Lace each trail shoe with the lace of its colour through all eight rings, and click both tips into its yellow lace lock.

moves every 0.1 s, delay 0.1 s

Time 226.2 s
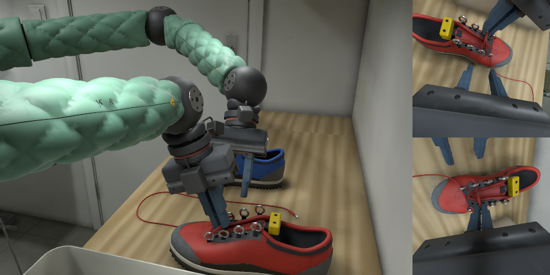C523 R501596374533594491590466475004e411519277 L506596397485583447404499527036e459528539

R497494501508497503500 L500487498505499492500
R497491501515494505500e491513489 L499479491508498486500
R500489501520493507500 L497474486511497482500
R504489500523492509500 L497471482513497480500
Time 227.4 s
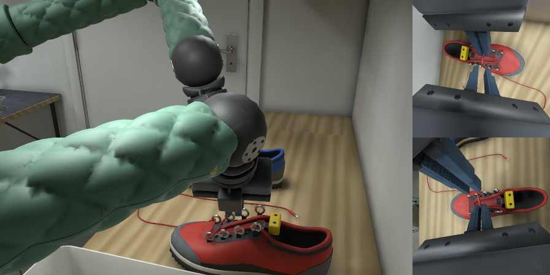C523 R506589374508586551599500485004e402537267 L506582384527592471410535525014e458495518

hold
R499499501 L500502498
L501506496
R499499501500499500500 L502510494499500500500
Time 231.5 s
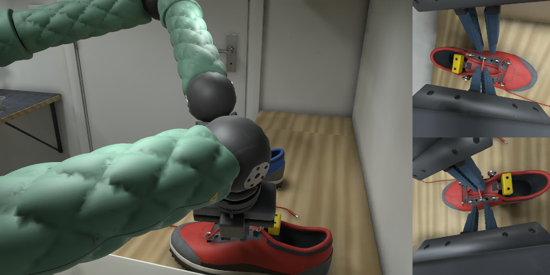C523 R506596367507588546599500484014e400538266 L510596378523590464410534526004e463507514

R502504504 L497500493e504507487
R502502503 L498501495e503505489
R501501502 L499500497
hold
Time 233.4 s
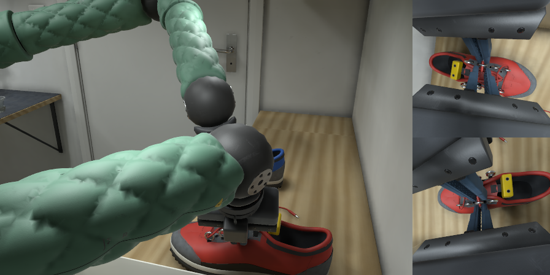C523 R507599368508588546599500484004e402539267 L509597374524590463410534526014e463508511

R498499497497502500500 L497491504
R497498495492503501500 L498486504500500502500
R497497493489504502500 L501482504500500505500
R497496494489504502500 L507482501501500509500
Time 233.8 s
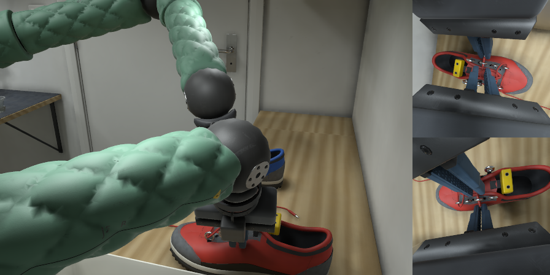C523 R507598366508592539598500480004e402537267 L509593375522591464409532526014e462507512

R497498495490503502500 L513485499501500512500e507514485
R499498497494502501500 L517492495501500513500
L520497495501500513516
L520501495501500512500
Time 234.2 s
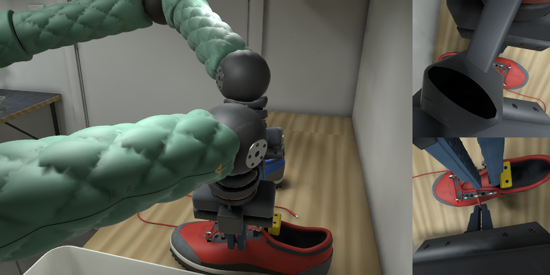C523 R506598364507596528597499476004e404532269 L515589374505594465405515526014e464510509

L519500495501500511500
L511504497501500507500
L505507499500500503500
L501508501500500501500
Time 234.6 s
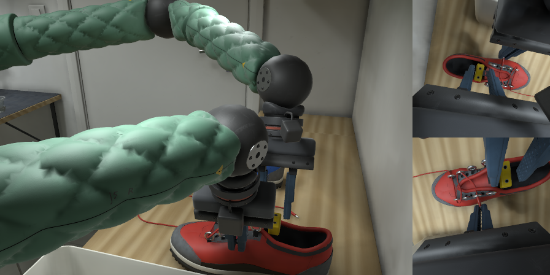C523 R506598364507596528597500476004e404532269 L522591372492594467404501526030e466517501

L500508502
L500506501
L500503501
hold
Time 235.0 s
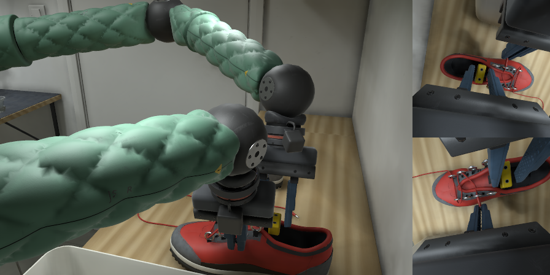C523 R506598364507596528597499476004e404532269 L523594372491594467404500527030e467520500

hold
L499497501500500500470
hold
L499498501
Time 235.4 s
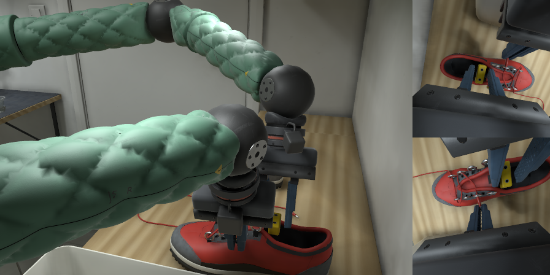C523 R506598364507596528597499476004e404532269 L523594372491594467404500527027e467520500

hold
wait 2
R499497499497501501500
R499496497495502502500
R499493494492504502500
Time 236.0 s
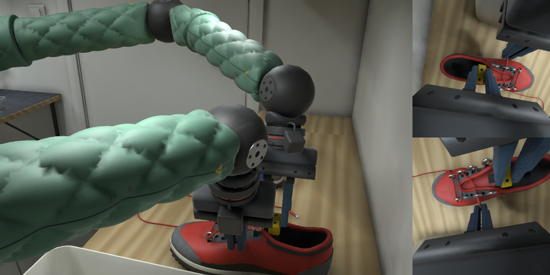C523 R506598364507596527597500476004e404531270 L523594372491594467404500527018e467520500

R498493491489504503500
R498493490489504503500
R499492491490504503500
R497491490489501501500e509487511
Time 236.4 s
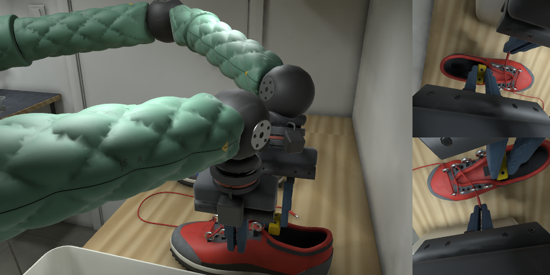C523 R506596360504599513595500470004e407526272 L523594372491594467404500527018e467520500

R495489489487498498500
R492484486484496496500
R490481483482494495500
R490476479483494495500
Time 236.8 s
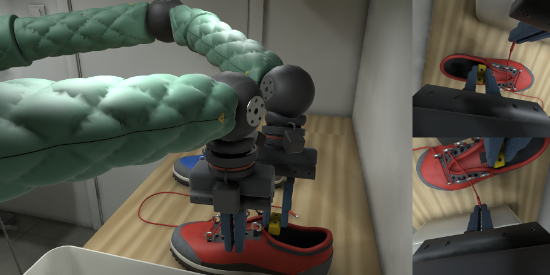C523 R504592354506600494596493472004e407518274 L523594372491594467404500527018e467520500

R491474477486495495500e494482499
R492473476488496495500e491483496
R493472476489496495500e490486495
R493472476490496495500e489488494
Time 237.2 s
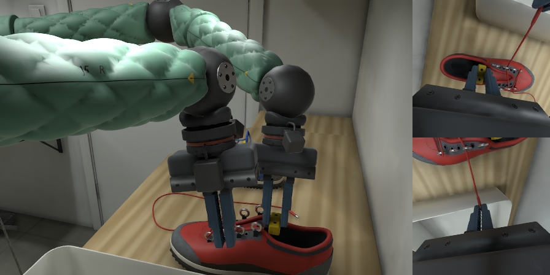C523 R500581344515595473597480483004e402508272 L523594372491594467404500526018e467520500

R493472476491496495500e488489493
R494473483494496494500
R497474493498497492500
R502477510506497489500
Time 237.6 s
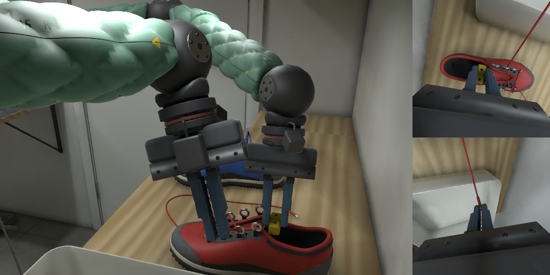C523 R498570335524590463595471492004e395502267 L523594372491594467404500526018e467520500

R507479527514497487500 L499499502500500500512
R509480538518497486500e499510496
R511482544518496487500e504509500 L499498501
R512485548513497490500e517507511 L499494501
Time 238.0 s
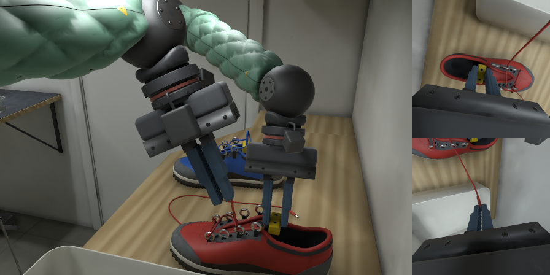C523 R500561343542588479589455489004e390503264 L523594372491594467404500526021e467520500

R513489551507498493500e528502522 L499489502
R514495552e535499530 L501482508499500500500
R515500554501500498500e539499536 L503476516498500499500
R514508553501500499500e539504537 L505476532496500498500
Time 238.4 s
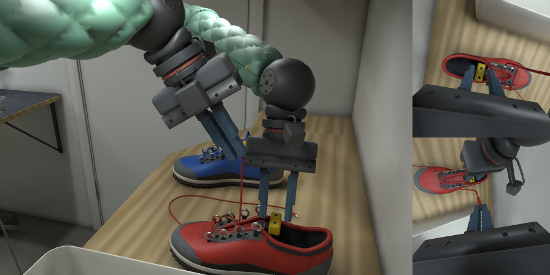C523 R507557364552585491584448486004e399503271 L523590373491594467404500526030e466519501

R514516550502500501500e537510536 L504481546495500498484
R513525546506500504500e533520531 L502488556494500498500e491505551
R512531540510501506500e528527524 L499494558494500498500
R509535533512500507500e524533519 L498496560494500498500
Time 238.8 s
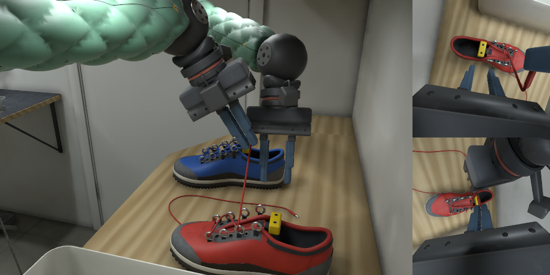C523 R514565385550587494585450484004e414505285 L525583391494592460404505526029e463516520

R506534525512500508500e518533513 L497498555495500498500
R504534518512499509500e514534509 L496500540496500499500
R503531513511499509500 L493503520497500499500
R503526506509499508500 L492506497
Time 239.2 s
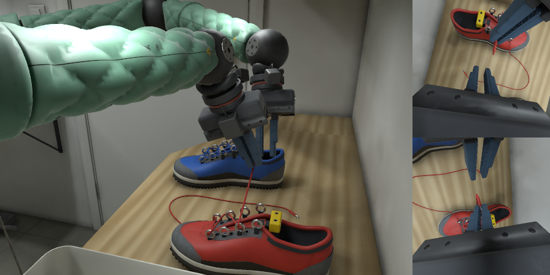C523 R517580397539592510590465476004e421517290 L525582413496588453404510525014e456519544

R504519500507499506500 L493506482
R503510496504499503500 L494504481500500500500
R501502496 L496501489
R500497498 L497499496
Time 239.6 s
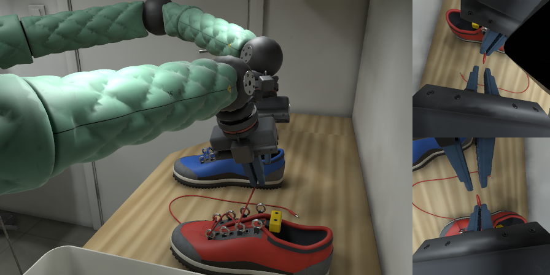C523 R520590398530593520594476474004e422526290 L522586410497588452404511525014e456521543

hold
hold
L500499499
hold
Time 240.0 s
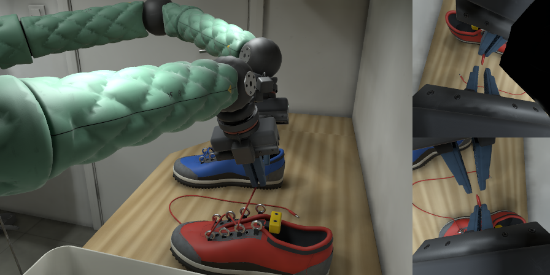C523 R520589398530593520594476474004e422526290 L522586409497587452404511525014e456521543

L498501496
L497504494499499500500
L497508491499498500500
L498509491499498500500
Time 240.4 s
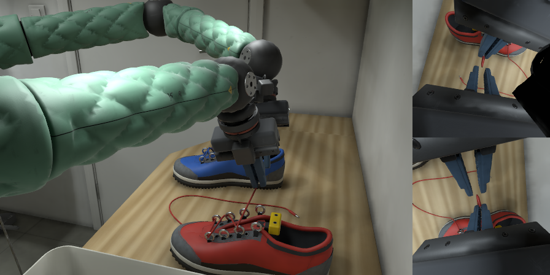C523 R520590398530593520594476474004e422526290 L521587407497587451404511525014e457522541

L498505493
L499502496500499500500
hold
hold
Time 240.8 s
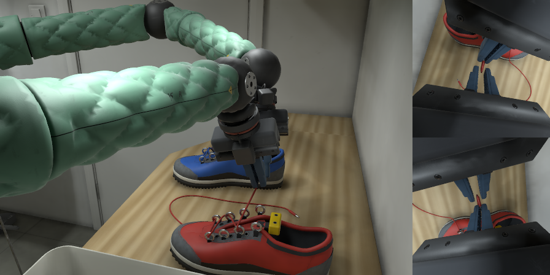C523 R520590398530593520594476474004e422526290 L521590404498587450403510522014e458523540

L498498500500500499486
hold
L499498500500500500500
hold
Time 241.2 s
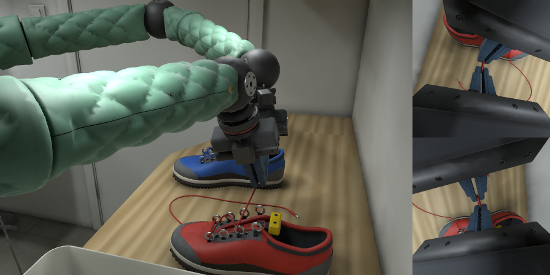C523 R520590398530593520594476474004e422526290 L521590404499587450403511522004e458523540

R499499500500500500510
hold
hold
hold
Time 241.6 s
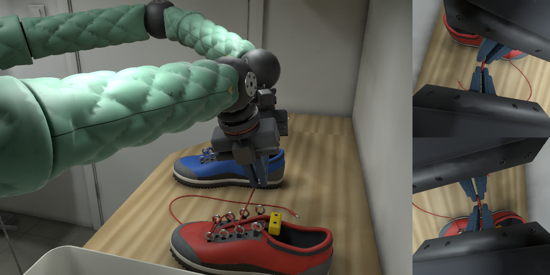C523 R520590398530593520594476474014e422526290 L521590404498587450403511522004e458523540

R499499499500500500522
R498498495
R496496489498500499500 L499499499
R494494480497501498500e493497491 L499501495499501502500
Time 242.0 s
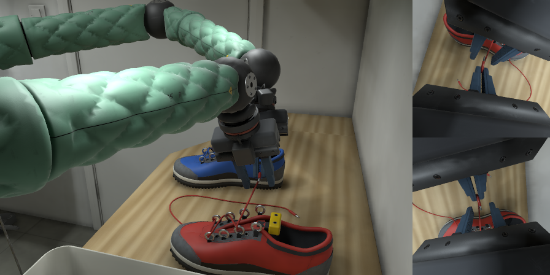C523 R520590397530593520594476474036e422526289 L521590404498587450403511522004e458523540

R492494472496501497500e489496486 L499503490498502504500
R491494469495501497500e488498485 L499505483497502506500
R491494468495501497500e488497486 L498507479497503507500
R491494470496501497500 L498507479497503506500
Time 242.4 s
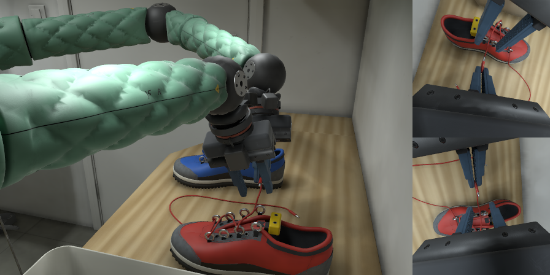C523 R517588386533593514592471475036e416523283 L521592400492585448403506524004e460526536

R492495475496501498500 L498505483498502504500
R494496484 L499502489
R497497493499500499500 L499500494
R498498498
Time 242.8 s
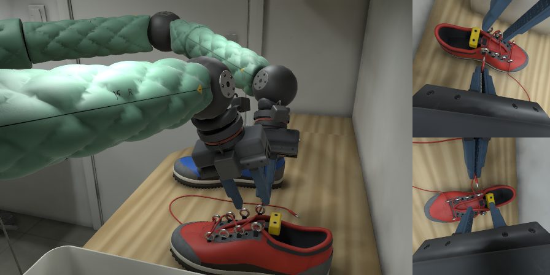C523 R514586375536593509591467475036e410521276 L521595392485583446404500527004e462531529

hold
L499499501
hold
R499499501499500500474
R501500502
